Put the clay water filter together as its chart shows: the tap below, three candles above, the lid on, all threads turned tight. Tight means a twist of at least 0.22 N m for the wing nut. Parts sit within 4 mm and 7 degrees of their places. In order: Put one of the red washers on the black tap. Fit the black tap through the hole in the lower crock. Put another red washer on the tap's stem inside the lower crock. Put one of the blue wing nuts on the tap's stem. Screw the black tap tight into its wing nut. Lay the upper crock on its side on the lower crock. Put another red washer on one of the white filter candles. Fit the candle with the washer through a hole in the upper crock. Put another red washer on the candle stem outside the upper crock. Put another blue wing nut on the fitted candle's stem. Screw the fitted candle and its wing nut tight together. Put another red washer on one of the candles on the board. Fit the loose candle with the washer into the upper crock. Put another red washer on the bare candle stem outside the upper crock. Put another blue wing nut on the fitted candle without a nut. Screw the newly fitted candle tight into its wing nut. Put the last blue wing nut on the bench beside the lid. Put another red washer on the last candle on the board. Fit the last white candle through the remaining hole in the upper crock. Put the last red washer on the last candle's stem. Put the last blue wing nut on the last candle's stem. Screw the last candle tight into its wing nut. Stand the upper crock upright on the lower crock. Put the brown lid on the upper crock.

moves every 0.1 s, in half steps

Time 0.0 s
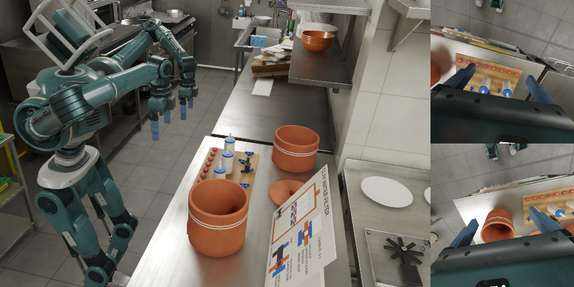C531 R459642508501600500520500598110e413594449 L474669597500600500520500598110e434595657

hold
R500494500 L500494500
R500482500e500482500 L500482500e500482500
R500468500e500466500 L500468500e500466500
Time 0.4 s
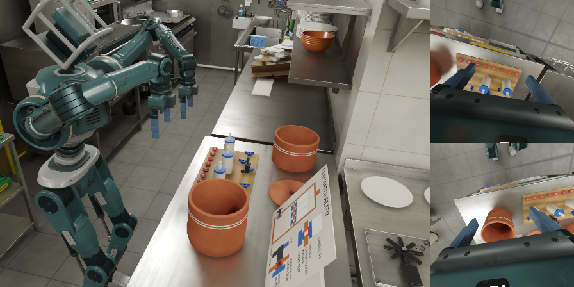C531 R459639508501600500520500598110e413592449 L474666597500600500520500598110e434594657

R500466500e500462500 L500464500e503462499
R500476500e500474500 L500476500e503472499
R500490500 L500490500
hold
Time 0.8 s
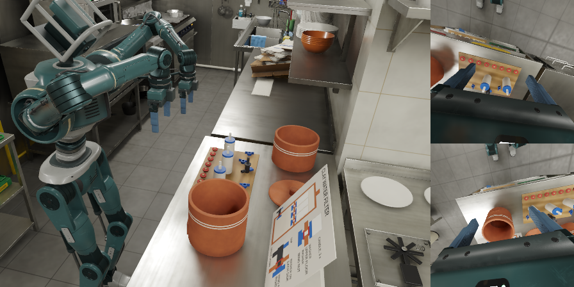C531 R459635508501600500520500598110e413587449 L474662597500600500520500598110e434588657

hold
hold
hold
R502502497493516492460
R507506492488532481460
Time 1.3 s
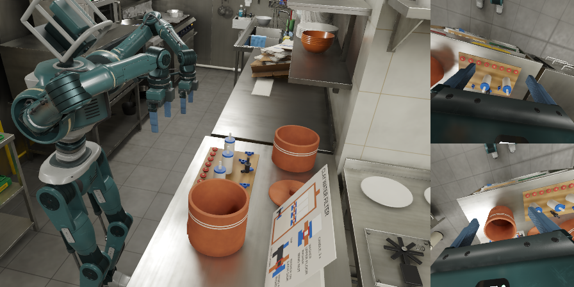C531 R460636508505600497528502596102e413586449 L474662597500600500520500598110e434588657

R510508487483550469460
R513508482481564461460
R516508477481572454460e479456525
R518510478485572447466e482456531
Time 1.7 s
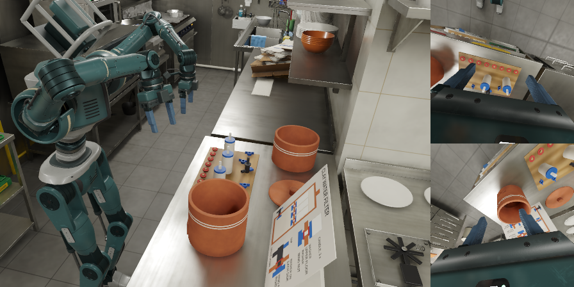C531 R463638504528593476569498573066e409579453 L474661597500600500520500598110e434588657

R524510479495572441500e488464532
R532512481506570439500
R540522487528570444500
R545534494551566453500
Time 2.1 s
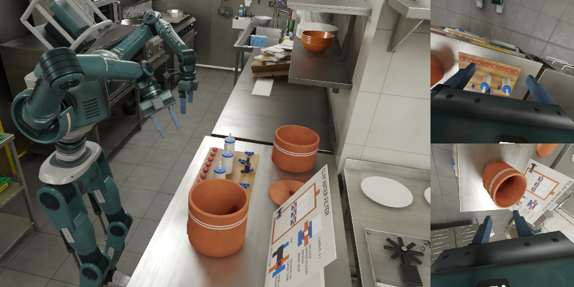C531 R470641501548581466587459527045e408574458 L474662597500600500520500598110e434588657

R540544498565568468500
R532550500570570483500
R522552501571576493500e514542469
R515550502568580498500e511538474
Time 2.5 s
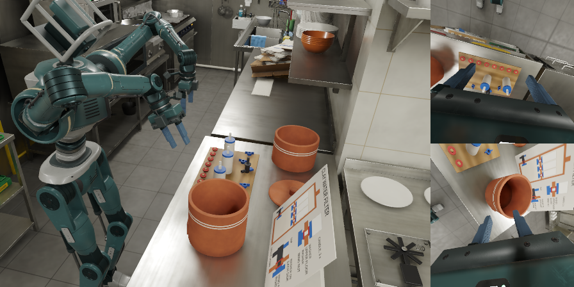C531 R477652501544588483577453457045e411583451 L474661597500600500520500598110e434588657

R513550501562584501500e511538477
R511550497558586504500e510538478
R509548496557590506500e507534481
R507546495554592506500e504532481
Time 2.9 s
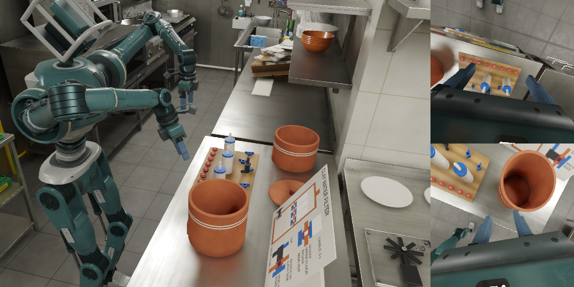C531 R479661500536593496539481410045e413591446 L474662597500600500520500598110e434588657

R508544493551594509500e505530484
R508542491547594511500
R507542488544598512500
R508538486540598514500
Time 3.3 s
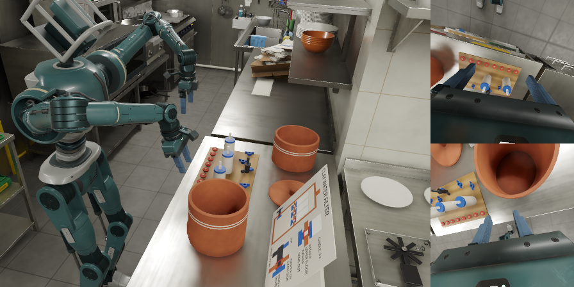C531 R481672498530595508462519410045e414597443 L474661597500600500520500598110e434588657

R510534483536600518500e506516497
R510532478532600521500e508508502
R511526474524600526500
R512522468518598529500
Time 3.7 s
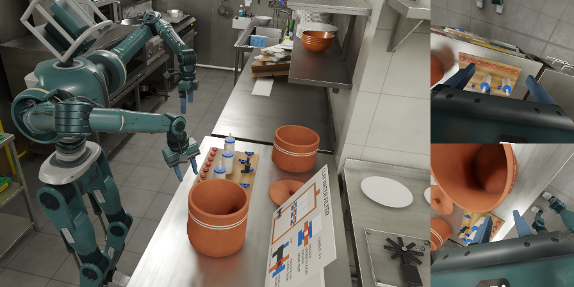C531 R483678493520598510409522465045e416600443 L474661597500600500520500598110e434588657

R513514461505592531500
R513506459495580532500e530512524
R511500465492562525500e527514521
R508500475492542518500
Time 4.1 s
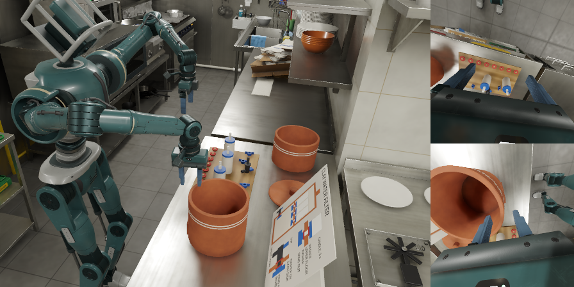C531 R486679485503600502402503518045e421602447 L474661597500600500520500598110e434588657

R504500486494520510500
R500500496498506503500
hold
hold
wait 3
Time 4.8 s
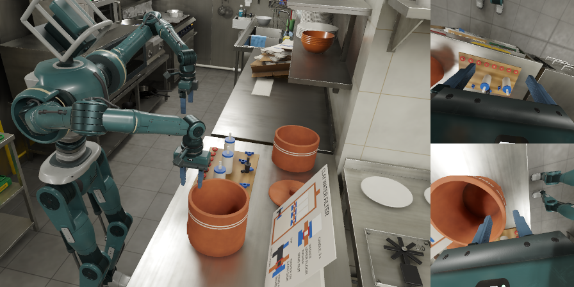C531 R486679484500600500403500523045e423602449 L474662597500600500520500598110e434588657

R498518503
R497538505
R495550504
R498550503
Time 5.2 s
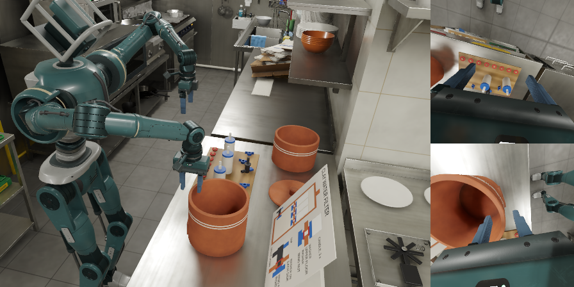C531 R485686484500600500403500523045e424605449 L474662597500600500520500598110e434588657

R500546500
R500536500
R500520500
R500506500
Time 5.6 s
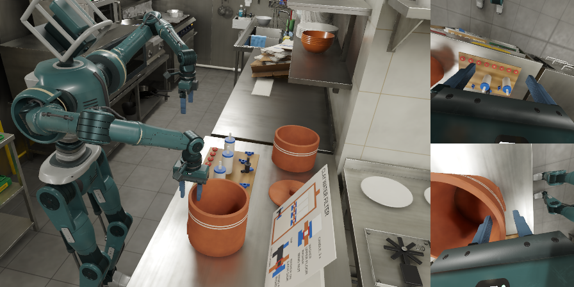C531 R485693485500600500403500523045e426609449 L474661597500600500520500598110e434588657

hold
R500498500500500500460
R500498500500500500460
R500500500500500500460
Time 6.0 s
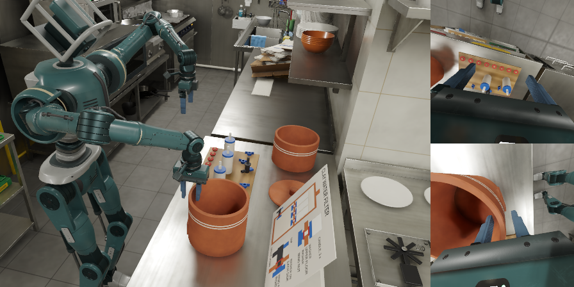C531 R485694485500600500403500523039e426609449 L474661597500600500520500598110e434588657

R500500500500500500466
hold
R500500500
hold
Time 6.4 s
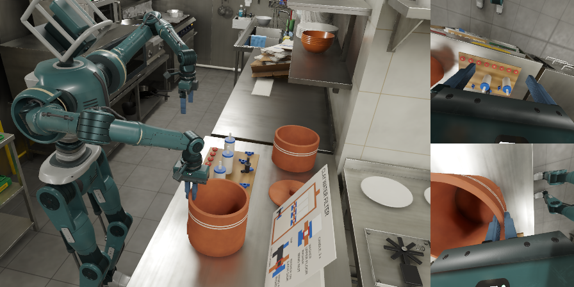C531 R486694484500600500403500524010e426609449 L474662597500600500520500598110e434588657

hold
hold
hold
R486500504
R474500505
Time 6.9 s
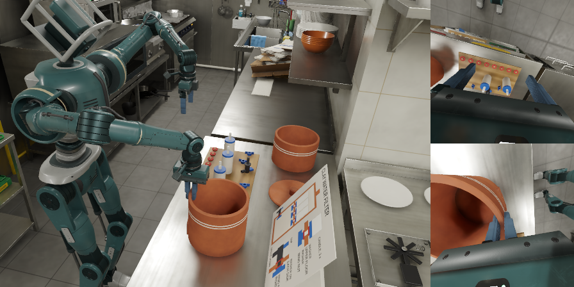C531 R486694484501600500403501525010e426608449 L474662597500600500520500598110e434588657

R464500509
R461500512
R466500510
R473500507
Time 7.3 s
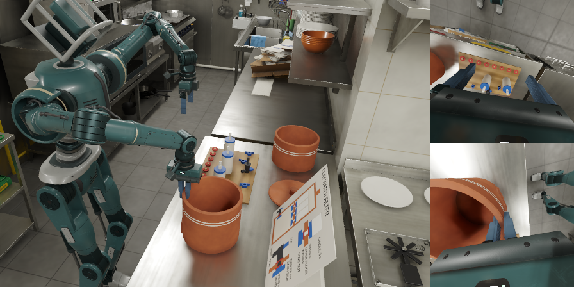C531 R480694486501600500403501523009e423607447 L474662597500600500520500598110e434588657

Re493504492
hold
R492498502
hold
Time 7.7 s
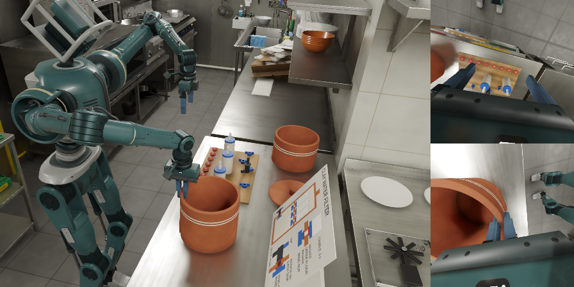C531 R478694486501600500403501523009e423607446 L474662597500600500520500598110e434588657

hold
hold
R497498501500500500500
hold
hold
hold
R500500500
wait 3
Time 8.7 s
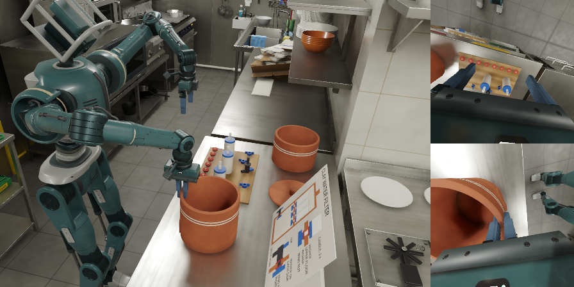C531 R478694486501600500403501523009e423608446 L474661597500600500520500598110e434588657

R500500500500500500525
hold
hold
hold
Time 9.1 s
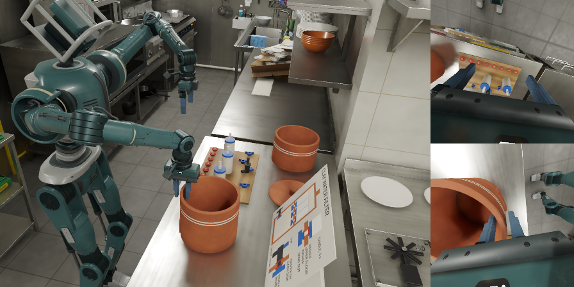C531 R478694486501600500403501523027e423608446 L474661597500600500520500598110e434588657

hold
hold
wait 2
R497480501 L498484520494490499460
R495458501 L494468545488476497460
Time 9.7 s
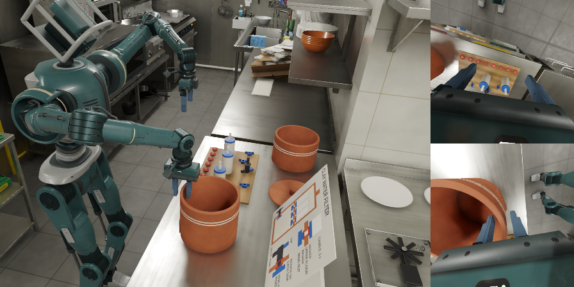C531 R478693486500600500403500523034e422607446 L474660598500600499518501598107e432588659

R495440504 L488454576479460497460
R498434503 L482454594470450499460
R500438500499500502500 L479474583466454503460
R501448498 L479496564465460505461
